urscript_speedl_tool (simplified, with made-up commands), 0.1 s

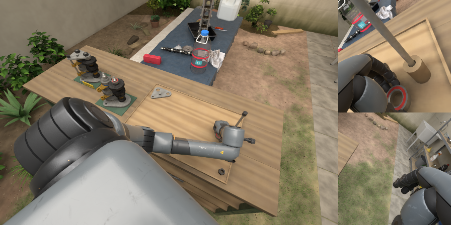R 575 390 -14, 0 100 0, 68 0 73, 96, tips 17 -13 122, 29 106 123, 6 107 125, -18 107 121. L 270 697 360, 0 100 0, -8 0 -100, 39, tips 16 -19 123, 26 -75 124, 6 -75 124, -13 -40 64. Base. Head 43 54. Camera 721, 0 81 59, 100 0 0

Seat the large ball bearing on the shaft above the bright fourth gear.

right: speedl(in_tool([0.000, 0.000, 0.000, 0.00, 0.00, 0.00]), a=5)
right: rq_move(0)
right: set_thumb([0.000, 0.000, 0.000])
right: set_index([0.000, 0.000, 0.000])
right: set_middle([0.000, 0.000, 0.000])
right: set_ring([0.000, 0.000, 0.000])
left: speedl(in_tool([0.003, 0.001, -0.088, 0.00, 0.00, 0.00]), a=5)
left: rq_move(191)
left: set_thumb([0.006, -0.017, -0.001])
left: set_index([0.000, 0.014, 0.003])
left: set_middle([0.000, 0.013, 0.001])
left: set_ring([0.000, 0.000, 0.000])
set_base([0.000, 0.000, 0.00])
set_head([0.00, 0.00])
